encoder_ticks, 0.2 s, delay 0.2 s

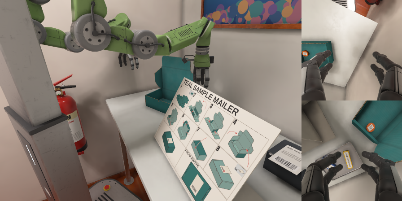R joints 19 -10 71 41 45 -127 -9, 497 -343 190, 0 1 -100, 82 58 1, 49, tips 19 -33 146, 18 33 146, -18 33 146, -18 -32 146. L joints -9 -21 80 52 54 -140 -34, 481 133 238, 2 0 -100, 12 99 0, 103, tips 18 60 147, 18 -59 147, -18 -60 147, -18 60 147. Torso joints 827. Base. Camera -257 -682 490, 68 60 -42, 64 -77 -7
2269,1930,2855,2517,2565,603,1940,49,19,-33,146,18,33,146,-18,33,146,-18,-32,146,1943,1803,2956,2639,2663,452,1664,103,18,60,147,18,-59,147,-18,-60,147,-18,60,147,827,0,0,2048

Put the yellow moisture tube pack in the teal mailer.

2343,2174,2614,2431,2486,734,1671,50,19,-33,146,18,33,146,-18,33,146,-18,-33,146,1942,1802,2957,2640,2663,451,1664,103,18,60,147,18,-60,147,-18,-60,147,-18,60,147,826,0,0,2048
